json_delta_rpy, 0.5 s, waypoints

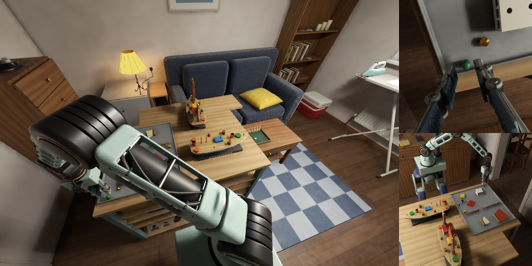R 367 474 892, 3 0 -100, 1 -100 0, 31. Base. Head -16 45. Camera -2 113 1533, 68 -19 -71, -27 -96 0

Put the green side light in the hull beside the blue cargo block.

{"arm": {"position": {"x": -0.9, "y": -1.3, "z": -42.3}, "rotation": {"roll": 0.6, "pitch": 0.4, "yaw": 0.0}}, "base": {"forward": -0.1, "left": 0.0, "turn_left": 0.0}}
